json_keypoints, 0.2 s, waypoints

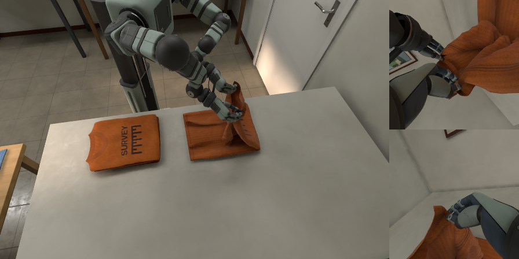R 531 -235 1024, 80 43 -42, 47 -88 0, 1, tips 13 34 103, 17 48 105, 2 47 105, -11 44 103. L 474 -114 1021, 77 42 -49, -47 88 1, 0, tips 15 -38 102, 18 -51 106, 1 -47 105, -11 -42 102. Base. Camera 536 -774 1701, -18 51 -84, 95 32 -2
{"right": {"points": [435.1, -286.4, 1074.2, 526.4, -225.7, 1024.3, 536.1, -244.0, 1024.2], "thumb": [13.0, 34.3, 103.2], "index": [17.2, 47.9, 105.5], "middle": [2.3, 47.2, 104.7], "ring": [-11.4, 43.8, 102.8]}, "left": {"points": [381.5, -163.4, 1080.0, 468.8, -104.7, 1021.4, 478.3, -122.3, 1021.3], "thumb": [14.6, -37.7, 102.4], "index": [18.0, -50.6, 106.1], "middle": [1.2, -47.1, 104.5], "ring": [-10.6, -42.1, 102.2]}, "base": [0.0, 0.0, 0.000]}

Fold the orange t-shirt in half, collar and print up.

{"right": {"points": [430.5, -288.9, 1068.9, 521.6, -228.6, 1018.4, 531.0, -246.2, 1018.3], "thumb": [18.6, 69.4, 80.1], "index": [16.3, 23.8, 92.4], "middle": [4.0, 36.7, 99.2], "ring": [-10.1, 43.4, 102.6]}, "left": {"points": [376.6, -166.2, 1075.6, 463.0, -107.6, 1015.5, 472.5, -125.2, 1015.3], "thumb": [18.5, -68.9, 81.2], "index": [15.9, -24.1, 92.8], "middle": [3.7, -36.1, 98.8], "ring": [-10.5, -41.7, 102.1]}, "base": [0.8, -0.2, 0.000]}
